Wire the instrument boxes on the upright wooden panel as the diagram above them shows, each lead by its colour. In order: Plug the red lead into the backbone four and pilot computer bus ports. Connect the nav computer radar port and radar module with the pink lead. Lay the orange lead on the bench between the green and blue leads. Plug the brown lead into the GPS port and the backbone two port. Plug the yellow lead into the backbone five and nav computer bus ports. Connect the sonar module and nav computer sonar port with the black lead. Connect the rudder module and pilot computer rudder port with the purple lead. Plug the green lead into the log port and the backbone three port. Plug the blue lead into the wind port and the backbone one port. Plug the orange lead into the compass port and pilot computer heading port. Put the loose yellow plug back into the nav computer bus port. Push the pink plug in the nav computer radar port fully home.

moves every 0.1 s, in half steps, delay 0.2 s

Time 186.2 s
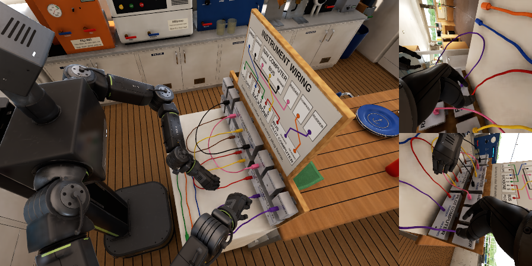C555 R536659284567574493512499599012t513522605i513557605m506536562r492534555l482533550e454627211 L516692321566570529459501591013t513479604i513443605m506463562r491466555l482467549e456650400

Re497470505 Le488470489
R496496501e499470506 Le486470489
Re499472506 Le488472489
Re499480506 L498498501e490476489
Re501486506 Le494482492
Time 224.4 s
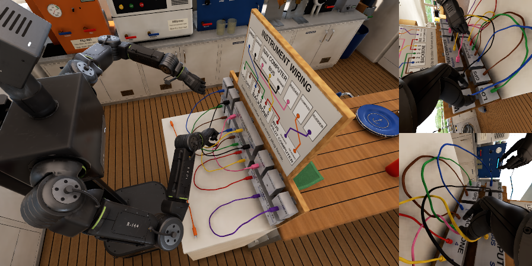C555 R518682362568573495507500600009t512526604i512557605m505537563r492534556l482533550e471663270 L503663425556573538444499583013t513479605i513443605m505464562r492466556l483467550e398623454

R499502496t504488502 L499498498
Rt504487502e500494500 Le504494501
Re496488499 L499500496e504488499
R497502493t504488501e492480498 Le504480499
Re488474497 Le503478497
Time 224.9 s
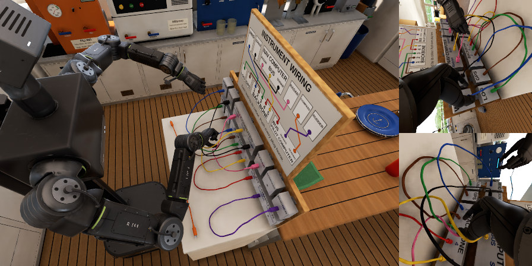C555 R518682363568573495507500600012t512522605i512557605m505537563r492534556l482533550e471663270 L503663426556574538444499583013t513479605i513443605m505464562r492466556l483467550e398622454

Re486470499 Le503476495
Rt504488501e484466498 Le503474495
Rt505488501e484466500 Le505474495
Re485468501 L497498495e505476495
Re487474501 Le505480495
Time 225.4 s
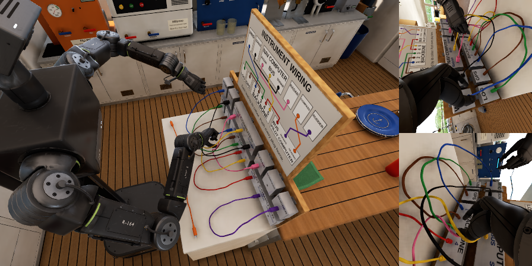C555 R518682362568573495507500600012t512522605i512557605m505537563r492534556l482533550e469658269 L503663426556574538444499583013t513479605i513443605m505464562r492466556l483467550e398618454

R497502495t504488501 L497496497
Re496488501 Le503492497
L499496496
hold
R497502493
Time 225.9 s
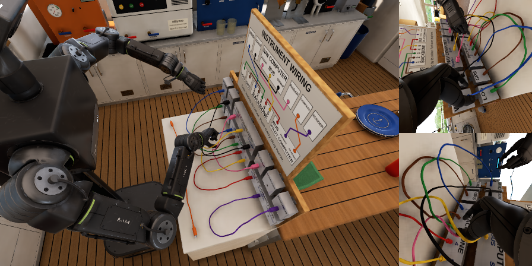C555 R518682363568573495507500600013t513522605i512557605m505537563r492534556l482533550e467652269 L503663426556574538444499583013t513479605i513443605m505464562r492466556l483467550e398614453

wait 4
R490500475500506500500 L487502493500492502500
R478500454500514500500t503488500 L476506488500484502500
R465502422500524500500 L461512482500474500500
R454504399500534500500t504485501 L450518478502466499500
R449510379500540500500t506478503 L442524474502460499500
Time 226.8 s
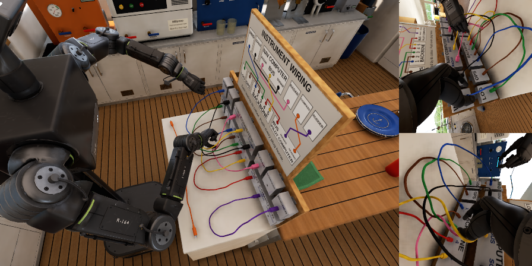C555 R517682360568573494509500600010t512524604i512557605m505537563r492534556l482533550e466653267 L502663425554574540441499581013t513479605i513443605m505464562r492466556l483467550e398614453

R447514370500544500500t507470505 L441528472502458499500
R451512377500544500500t504488501 L442534474502458499500
R456518383498544500500 L445540481500458498500
R460520384498546500500t503491501 L445546481500458500500
R459524379498546500500t503488502e422506447 L445546479502458500500
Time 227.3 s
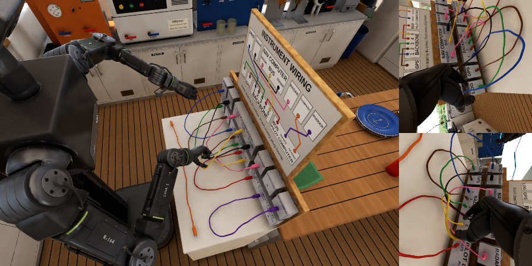C555 R506684335563573475538499593016t514519604i512557605m505537563r492534556l482533550e450658251 L489670421540573555420499560013t513479605i513443605m505464562r492466556l483467550e391623449

R461524378498546500500e401512460 L445548472502458500500
R463526378498546500500e382518476 L447548473502458499500
R465530381498548500500t502469504e373518490 L447550471502460499500
R471528388499548498500e380514504 L449550473502460500500
R479530398496548499500t498491500e388512521 L454554477502460500500e481572434
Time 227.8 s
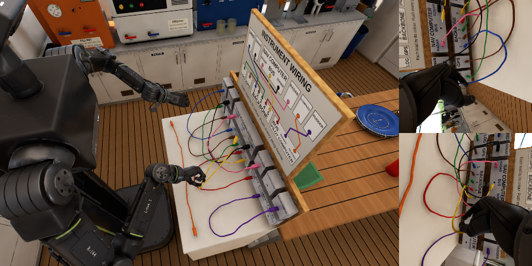C555 R499688311552573456565499576016t516518606i512557605m505537563r492534556l482533550e429660242 L478680418522573564405500533013t513479605i513443605m505464562r492466556l483467550e387636441

R483530406496546499500t497496500e394510532 L458556480502458500500e472580417
R486532412496546499500t496500500e401512546 L460556480502458500500e466582401
R487534417498546500500t496504500e412512559 L462552479502458500500e459580385
R489538427498546500500t498508499e430512570 L464552479502460500500e460576373
R490540440498544500500t500510499e454512565 L470552480502460500500e466566368
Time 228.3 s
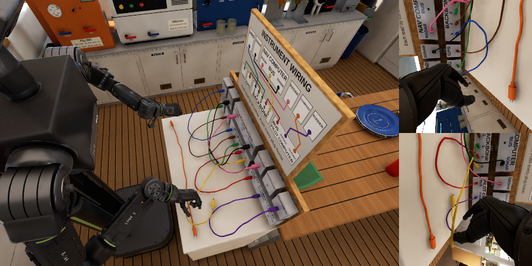C555 R495694290535573441587499550025t513509606i512557605m505537563r492534556l482533550e408662249 L468692413502573569400500503013t513479605i513443605m505464562r492466556l483467550e381652424

R493538459498536500500t500509499 L479546487502466500500e480548393
R497532477498528500500 L488534491502474500500e494530422
R500522490t500503500 L495520495e500516457
R501510496498508500500
hold
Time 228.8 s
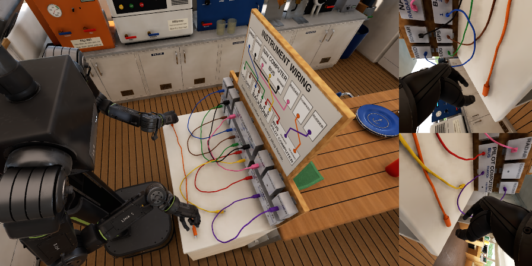C555 R493702279518572433597500525014t512521605i512557605m505537563r492534556l482533550e402664259 L462701410485572568402500478013t513479605i513443605m505464562r492466556l483467550e377662403

R498500500
hold
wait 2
R500500502 L500500500
R500502502 L500500502
hold
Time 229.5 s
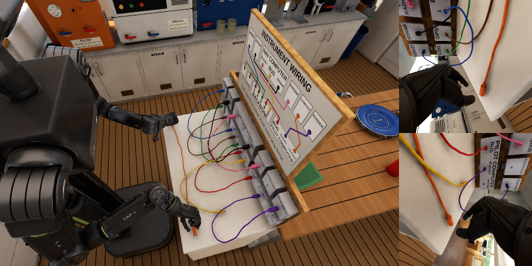C555 R493702279516572432597500523013t512522605i512557605m505537563r492534556l482533550e402664259 L462702410484572567403500477013t513479605i513443605m505464562r492466556l483467550e377662403

hold
L498500500
R498498500
hold
R498508500 L498504500500494500500
R500524502501498502500 L498516500500482500500e507514454
R500538502 L498528500500476500500e508520430
R500542500 L499540498500476500500e509520418
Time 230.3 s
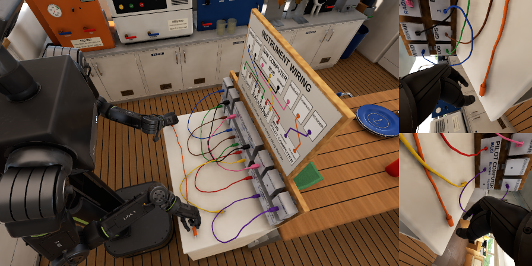C555 R493703279516572432597500523013t512522605i512557605m505537563r492534556l482533550e403664260 L462703410483572567403500475013t513479605i513443605m505464562r492466556l483467550e377663401

R500536498 L499542498500482500500e507514436
R500526500 L497538497
R500516500 L498528500
L498516500
R498502500
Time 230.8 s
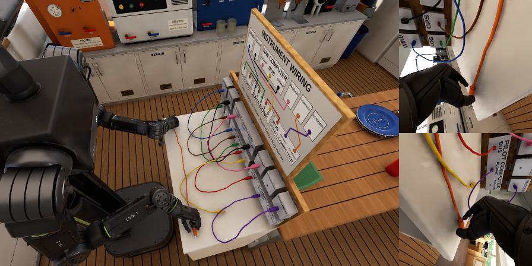C555 R493711279516572433597501524013t512522605i512557605m505537563r492534556l482533550e403664260 L462710410474572564407500462013t513479605i513443605m505464562r492466556l483467550e379666389

hold
hold
Rt501505500i500496500 Lt501494500i500504501
hold
Rt501505500 Lt501494500i500505500
Rt501505500i501495500 Lt501494499i501509499
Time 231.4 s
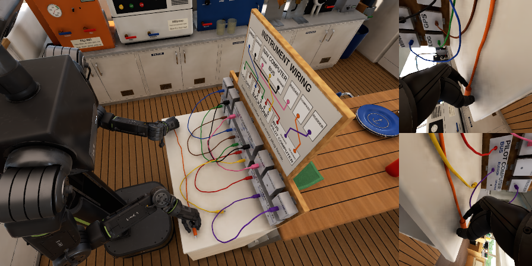C555 R493711279516572433597500524011t512523605i512556605m505537563r492534556l482533550e403664260 L462711410474572564407500462011t512477605i512443606m505464562r492466556l483467550e379666389

Rt501505500 Lt501495500i501509499
Rt501505500i501495500 Lt500495500i501509499
Rt501505500i501494500 Lt501500500i501506499
Rt500502499i500497499 Lt501494497i502512496m500500499r500500499
Rt501508497i501491497m500500499r500500499l500500499 Lt502487494i503518493m500500497r500500497l500500498
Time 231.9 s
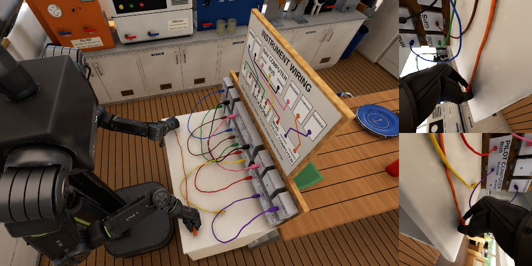C555 R493711280516572433597500524003t512529605i513554606m505537563r492534556l482533550e403664260 L462711410474572564407501462003t512471605i512447607m505464562r492466556l483467550e379666389

Rt502514494i503484494m500500497r500500497l500500498 Lt502482493i504521492
Rt502518493i503480493 Lm500500497
Rm500500497l501500498 Lm500500497r500500498l500500498
Rm500500497r500500498l501500498 Lt502484494i500520492r500500498
Rr500500498 Lm500500497r500500498l501500498
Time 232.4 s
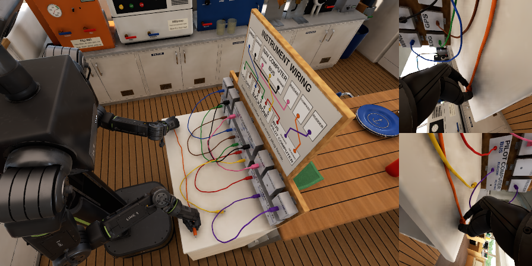C555 R493711279516572433597500524000t513532604i513553606m505537560r492534554l482533549e403664260 L462711410474572565408501462001t512469604i516449606m505463559r492466553l482467548e379666389

Rm500500497r500500498l500500498e509500488
Re527498465 Lm500500497r500500498l500500498
Rm500500497r500500498l500500498e544494445
Re556490437
R502492500 L499502494497502503500i498518492m500499499r500499498l500499499e496502489
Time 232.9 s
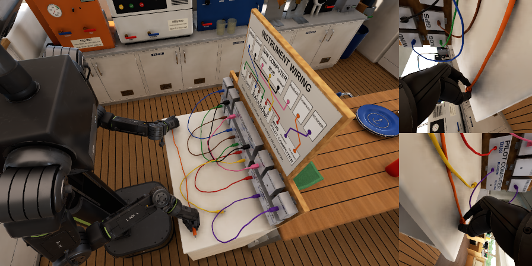C555 R493711280516572433597500524001t513531604i513552606m506537556r492534551l483533546e405664258 L462710411474572565408502462000t509469603i518450606m505463555r492467550l483467545e379666389

R504478501m500501498r499501498l500501498 L502488492497504503500e494502474
R511450505500494500500t501516494i503483493 L512468484500514502500e492500480
R518420504502488499500t501511496i502488495 L524446479500528500500t506486495i499517492m500500499r499499499l500499499
R527402500503478497500t501507498i502492497r500501499l500501499 L533436467500540500500t505491497i498512495
R535398498505470497500i502491497 L537438455500546500500t505494499i497509497e496496518
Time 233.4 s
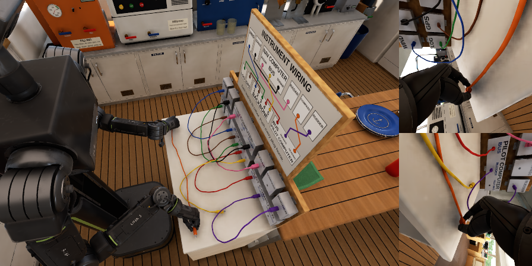C555 R494707280517572433597500525001t512531604i513552606m506538553r491534548l482534543e412663249 L463708409476572565406500466000t508469603i517450606m505462553r492466548l482466544e378666386

R541404493505464497500t501510497i502489497r500501499 L540440446500546500500t505491497i499511496r500499499e499500506
R544412490505462495500t501512496i501488496 L540444437500546500500t504488496i501513495e503502495
R542424487505460495500t502514495i502486495r500501500 L541444432500546500500t502485495i502515494e511502498
R542432487507460496500t502516494i503484494r500501500 L542446426500546500500t502484494i503516493r500499500
R542440487507460496500t502518493i503483493 L543446422500548500500t502482493i504518492
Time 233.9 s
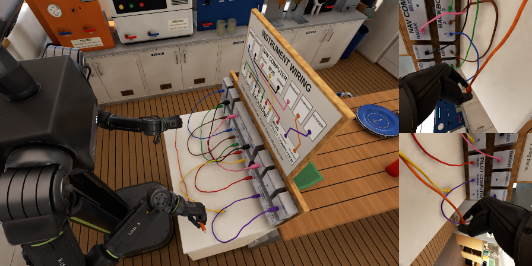C555 R502688280532574441590497544002t512530604i513552605m506538553r492535547l482535543e417658239 L471696400496572569400500495002t510471604i514450606m505463552r491464547l482465543e378666388

R544446488507462496500 L543448416500548500500t502482493
R544456488507460496500 L544448412498548500500i498515494
R542462487507460496500 L545450406498546500500t508488496
R542470487507460496500 L548452402498546500500e567506512
R542476487507460496500 L551454399500548500500i498514494e578504510
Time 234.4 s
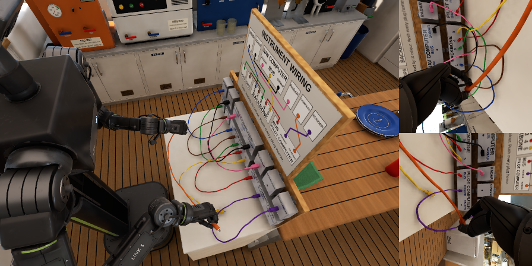C555 R513675277551575458571492570002t512531604i513551605m506538553r492536547l482535543e427643220 L483683381522572566405499532000t503462600i521456604m505463552r492464547l482465543e386667389

R542482487507460496500 L551456397500548500500e582502503
R542488489507460497500 L554456396498548500500
R541496491507460497500 L556458394498546500500i494509495
R541502493507460496500 L558460395498546500500
R540510495507460496500 L560466393498546500500
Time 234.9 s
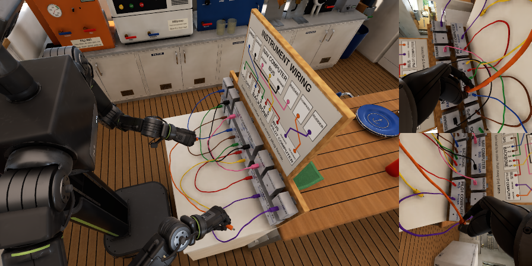C555 R521671276561575476549487586002t512531604i513551605m506538553r492536547l482535543e434629211 L493675360541571557420499559000t505463601i523458604m505463552r492464547l482465543e399668389

R540516497507460496500 L562468396498546500500i498514493
R533518500507466497500 L555476408498540500500t506492497i500509496
R527518498505474497500 L546482429498532501500
R521518499505480497500 L536488445498524501500
R516516502505482497500 L532490452498520501500
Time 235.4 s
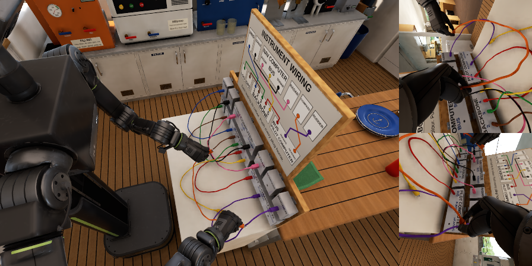C555 R531673276567574499522481596002t512531604i513551605m506538553r492536547l482535543e446615208 L507667338557571541443499582000t508460600i516462601m505463552r492464547l482465543e418665383

R519518496503482497500 L537490447498522500500e564472501
R527530498503474497500t503516494i503485495 L553492432498528500500e582460501
R534546504503466497500t502514495i502487496e583482549 L571494418498534500500e604440504
R540560514504460499500t502509497i501492498 L585500411498536500500e617422501
R542570520504460499500t501508497 L594506416498532500500e622404498
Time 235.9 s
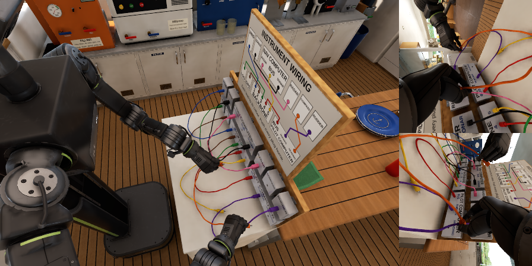C555 R536677276569572512507477597002t512531604i513551605m506538553r492536547l482535543e458606211 L516665324563572530458499591000t508460600i516463601m505463552r492464547l482465543e431660381

R543578529502466499500 L600514425e614396480
R539578534502474499500t501509497i502490497 L598518443498510501500e595398463
R533564533500486498500t501511496i502488496 L583518462e571412459
R525544524500494498500t501513496i502487496 L562512482e545436466
R513522515t501515495i502485495 L534506496e525462481
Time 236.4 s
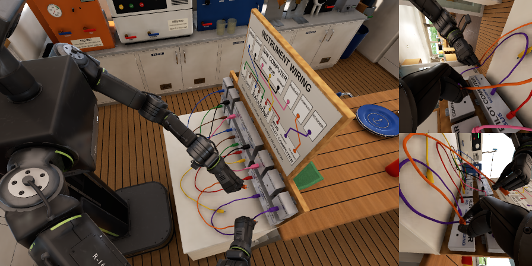C555 R546694281563570533480474594002t513530604i513552606m506538553r492536547l482535543e478615231 L538668305567572517476499597000t509459600i516464601m505463552r492464547l482465543e457637376

Rt502517494i503484494
Rt501512496i501488496 Lt506496499i500504498
R498498501t501508497i501491497 Lt505501501i499499501
Ri500491497 Lt505503502i499496502
hold
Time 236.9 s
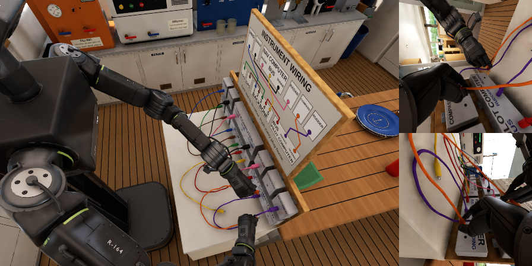C555 R549698284563570534478474594002t512531604i514552606m506538553r492536547l482535543e479618235 L544669304567572516477500597000t508459600i516464601m505463552r492464547l482465543e460633374

Rl500500501 Li499498501m500500501
L495498503
R497496503
hold
R498496501
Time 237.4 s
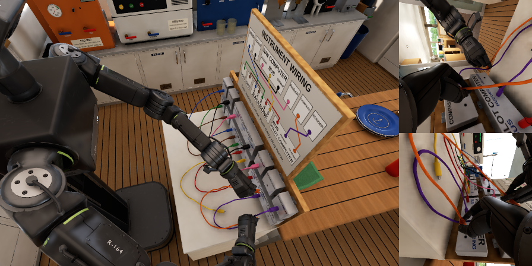C555 R549698284563570534478474594003t512530604i513552605m506538553r492536547l482535543e479618235 L544669304567572516477500597000t507461601i515463602m505463553r492464547l482465543e460633374

hold
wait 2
Lr500500501
hold
R498496501e501504496 L498496501e504506501
Re500506490 Le506514501
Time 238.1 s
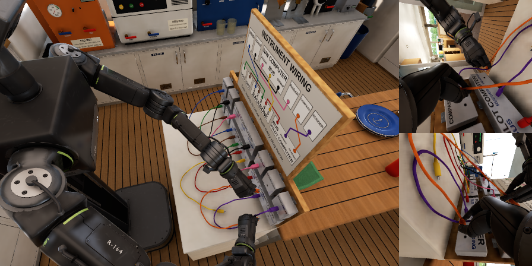C555 R549698284563570534478474594003t512530604i513552605m506538553r492536547l482535543e479618235 L544669304567572516477500597000t507461601i515463602m505463553r492464547l482465543e460633374

Re499508485 Le507520504
Re498510483 Le507522504
Re496512483 Le509524504
R497496503e496514481 Le511528505
Re496516481 Le511530505
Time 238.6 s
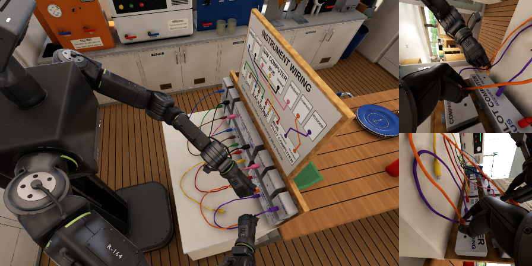C555 R549698284563570534478474594003t512530604i513552605m506538553r492536547l482535543e479619232 L544669304567572516477500597000t507461601i515463602m505463553r492464548l482465543e461636375

Re494518480 Le511532505
Re494518482 Le512530503
Re494520482 Le512530503
Re494520484 Le512530503
Re493520486 Le510528500
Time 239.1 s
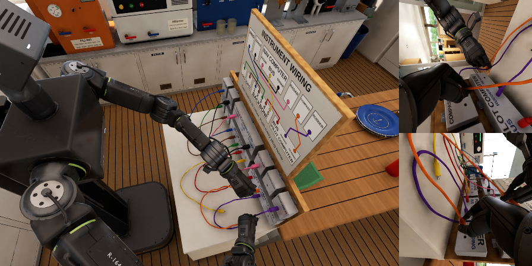C555 R549698284563570533478474594003t512530604i513552605m506538553r492536547l482535543e477622227 L544669304567572516477500597000t507461601i515463602m505463553r492464548l482465543e463643377

Re495520488 Le510526500
R498498501e496518491 Le508522500
Re497518493 Le506520499
hold
Re499512498 L496500501e502510499
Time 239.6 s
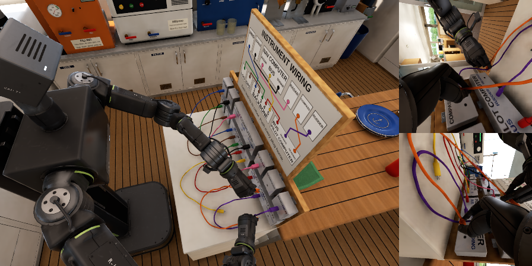C555 R549698284563570534478474594003t512530604i513552605m506538553r492536547l482535543e475626223 L544669304567572516477500597000t507461601i515463602m505463553r492464548l482465543e466650378

R498500501 Le502506499
hold
hold
R498498501
hold
